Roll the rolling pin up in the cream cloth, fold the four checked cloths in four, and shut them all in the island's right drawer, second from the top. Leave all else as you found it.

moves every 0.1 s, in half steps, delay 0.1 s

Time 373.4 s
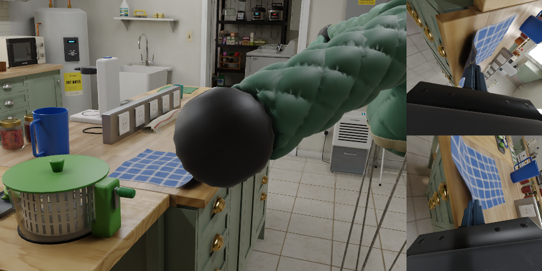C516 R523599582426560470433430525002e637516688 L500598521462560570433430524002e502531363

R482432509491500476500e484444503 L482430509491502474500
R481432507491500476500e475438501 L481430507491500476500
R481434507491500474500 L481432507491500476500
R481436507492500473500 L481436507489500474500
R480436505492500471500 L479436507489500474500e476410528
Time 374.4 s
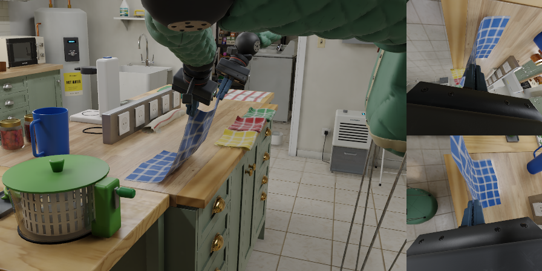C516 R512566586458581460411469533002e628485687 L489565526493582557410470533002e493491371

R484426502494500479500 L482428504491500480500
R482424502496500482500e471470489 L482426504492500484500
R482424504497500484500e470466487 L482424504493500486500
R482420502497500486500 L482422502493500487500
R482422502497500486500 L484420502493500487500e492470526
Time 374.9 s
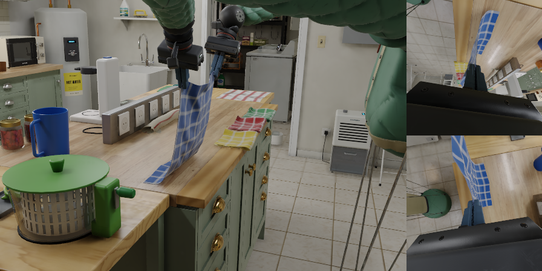C516 R506545588473586456407488534002e622474684 L483544527508586551407488534002e493479375

R482420502497500486500 L484420502493500487500e492470526
R484418502497500486500 L481418500492500488500e492474524
R485422499497502486500 L483424500493500487500e490482527
R491450499499502490500 L491448499495500491500
hold
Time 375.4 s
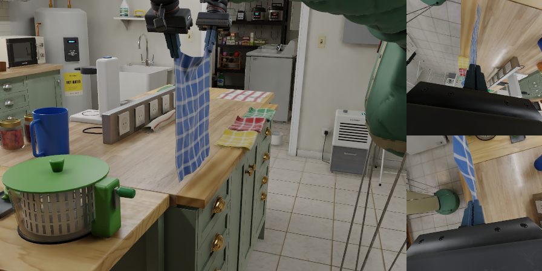C516 R501528589483587455406499534002e619468681 L479527528516587546406499535002e492473378

R501496497
hold
hold
hold
hold
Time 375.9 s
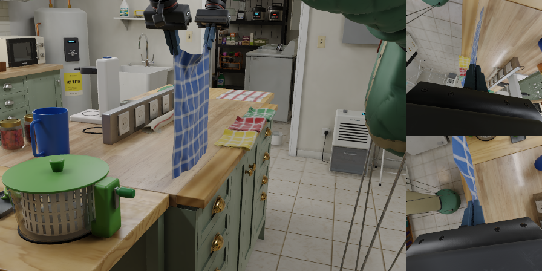C516 R501527589483587455406500534002e618467681 L479526528517588545406500535002e492472378

hold
R508496480500512500500 L487494498500512500500
R513492464500524500500 L470492500500524500500
R514490455500530500500 L464492500500530500500
R513490453500530500500e482468485 L464492500500530500500e477514538
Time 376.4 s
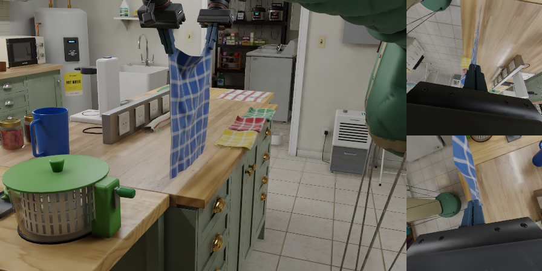C516 R502526585478587457410500545002e618465681 L474525528522588543411500545002e491473380

R515492452502532499500 L464492500501532502500e479512542
R516490454502532499500 L466490499501532502500
R516490454500530500500 L466490499498530501500
R516490456500530500500 L464490500498530501500
R516492456500530500500e468458475 L464492500500530500500
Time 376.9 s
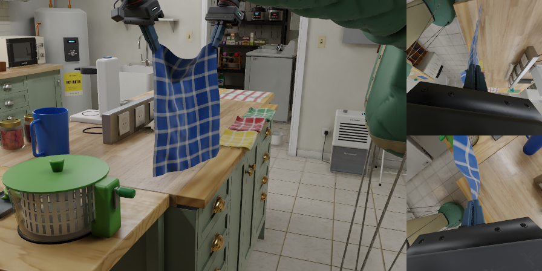C516 R506525572467588466428500570002e615454676 L463523529533588534429500570002e486477390

R516492456500530500500e467454472 L465492502501530502500
R516490454500530500500 L464490500501530502500
R516490456499532498500 L464492500498532501500
R516490456501532497500 L463492498498530501500e480506558
R515492459502530499500 L466492499499528503500e483502555
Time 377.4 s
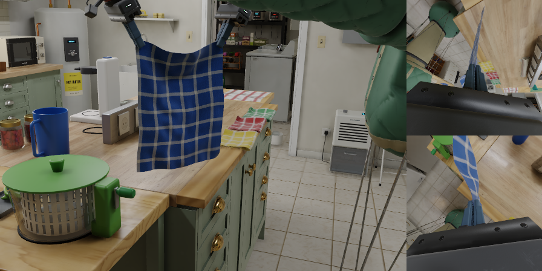C516 R509523560459588477451500587002e608441668 L453522529542588523451500587002e482478400

R511494473500518500500 L480492499501518502500e488506538
L496496499e492506526
hold
hold
hold
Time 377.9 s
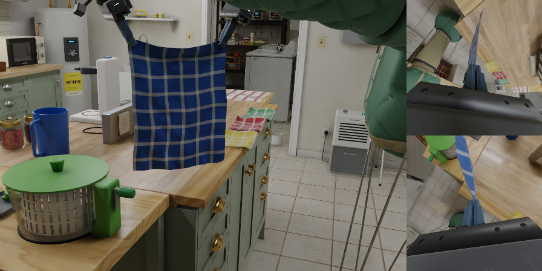C516 R510522557457588480458500591002e606437665 L450521529543588520458500591002e481477403

hold
R502500499
hold
hold
hold
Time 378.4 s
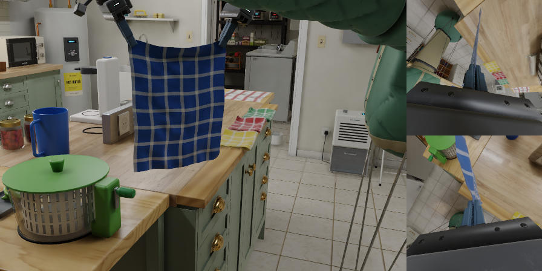C516 R510523557458588480458500591002e606438665 L450522529543588520458500591002e481477403

hold
hold
B500495500
B499486500
B498475501
